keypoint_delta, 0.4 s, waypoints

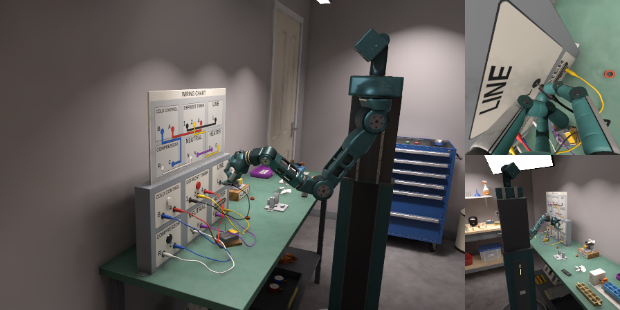R -20 458 1543, -54 79 29, 69 62 -37, 18, tips 0 29 106, 10 6 150, -10 6 150. Base. Camera 1504, 1 21 98, 100 -3 0

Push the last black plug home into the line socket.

R497499502502503498495498502t500500500i483490488m519489485 B500500500
